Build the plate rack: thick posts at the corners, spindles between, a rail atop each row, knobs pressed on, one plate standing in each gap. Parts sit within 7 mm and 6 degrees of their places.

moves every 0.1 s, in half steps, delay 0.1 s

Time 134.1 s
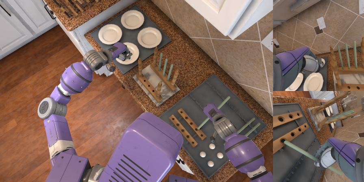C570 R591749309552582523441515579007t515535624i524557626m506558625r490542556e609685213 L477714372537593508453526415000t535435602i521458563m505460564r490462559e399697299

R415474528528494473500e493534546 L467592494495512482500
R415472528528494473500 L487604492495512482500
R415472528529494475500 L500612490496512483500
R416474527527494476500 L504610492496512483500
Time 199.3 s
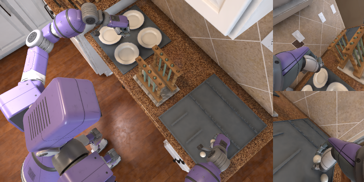C570 R591756272501600500565500576022t515527624i524565626m506564625r490540559e522698203 L477703401519598504404519478000t535435602i521458563m506460564r490462559e377685379

R471414570500492500500t501510498i499493498
R468416573502494501500
R463422574502494501500r500501499
R458430576500492500500m500496498
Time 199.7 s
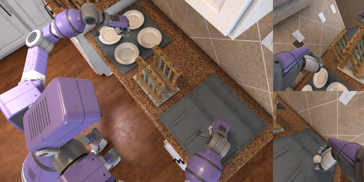C570 R585738287500600500562500579021t515527624i524564626m506563625r490541557e525694208 L477703401519598504404519478000t535435602i521458563m506460564r490462559e377685379

R454434581500492500500r500501499e516482546
R452440581499494502500t502511497r500501499
R450438582499494502500i499493498r500501499
R447440583500492500500
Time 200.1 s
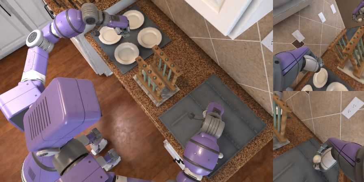C570 R575725304500600500558500582021t515528624i524564626m506563625r490542556e528691217 L477703401519598504404519478000t535435602i521458563m506460564r490462559e377685379

R450442582500492500500
R450440582502494501500
R449438584502494501500
R448444581500494500500e498470571
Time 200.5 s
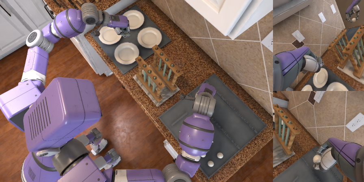C570 R564712321500600500554500584021t515528624i524564626m506563625r490543555e529688231 L477703401519598504404519478000t535435602i521458563m506460564r490462559e377685379

R447450583500494500500e494468576
R444462586500492500500e488476576
R439478587500492500500e483482577
R434488589501494498500e480484576
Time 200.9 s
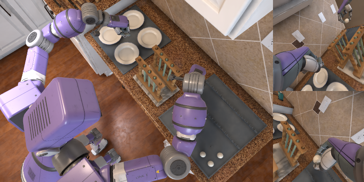C570 R552702339500600500549500587021t515528624i524564626m506563625r490543555e528682247 L477703401519598504404519478000t535435602i521458563m506460564r490462559e377685379

R434496591501494498500
R431500592500494500500
R431500592502494501500
R429502592502492501500
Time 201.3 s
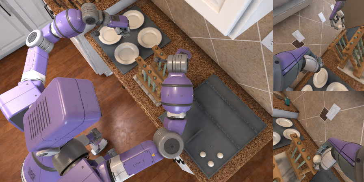C570 R538701358500600499545501589021t515528624i524564626m506563625r490543555e523679264 L477703401519598504404519478000t535435602i521458563m506460564r490462559e377685379

R432502590500492500500
R433504589501494498500t501511497i499492498m501497499
R436506585503494499500
R449512567502494501500e446484555
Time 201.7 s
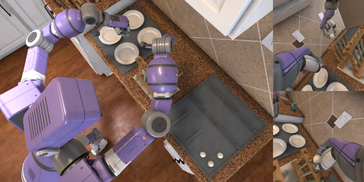C570 R524702377500600500541500591021t515528624i524564626m506563625r490543555e511676282 L477703401519598504404519478000t535435602i521458563m506460564r490462559e377685379

R461514550e458482540
R483508524501498498500
R495504507
hold
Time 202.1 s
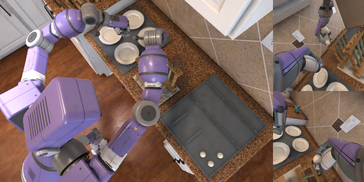C570 R517704386500600500538500592021t515528624i524564626m507563625r490543555e502673291 L477703401519598504404519478000t535435602i521458563m506460564r490462559e377685379

hold
R503508499
R503516499
R503522499
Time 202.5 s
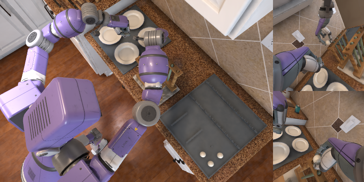C570 R518705386500600500538500592021t515528624i524564626m507563625r490543555e502674290 L477703401519598504404519478000t535435602i521458563m506460564r490462559e377685379

R500522500
R500518500
R500512500
R500506500
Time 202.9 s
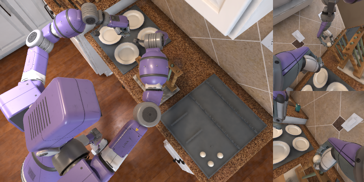C570 R518709386500600500538500593021t515528624i524564626m507564625r490543555e503676290 L477703401519598504404519478000t535435602i521458563m506460564r490462559e377685379

hold
hold
hold
Rt501508498i498493498m500497499
Rt500503500i499498500m500499500
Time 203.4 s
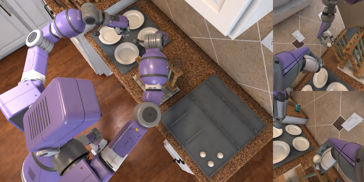C570 R518710386500600500538500593021t515528624i524564626m507564625r490543555e503677290 L477703401519598504404519478000t535435602i521458563m506460564r490462559e377685379

Rt500499500i500501500m500501500
Rt500499500i501501500
Rt500498500i500502500m500502500
Rt500498500i500502500m500503500
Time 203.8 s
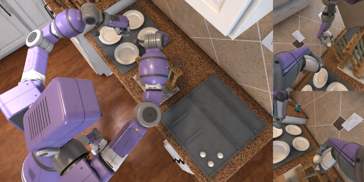C570 R518710386500600500538500592024t515526624i524566626m507565625r490543555e503677290 L477703401519598504404519478000t535435602i521458563m506460564r490462559e377685379

Rt500496500i500504500m500504500
Rt500498500i500505500m500505500r500499503
Ri500503500r500499505
Rr500499506
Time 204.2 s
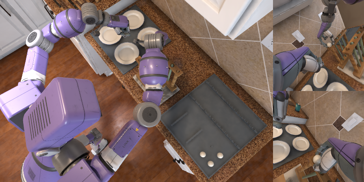C570 R518710386500600500538500593031t515523624i524570626m507569625r490543556e503677290 L477703401519598504404519478000t535435602i521458563m506460564r490462559e377685379

R502498501r500499506
R503484499r500499505
R504470495r500499504
R514464478500502500500
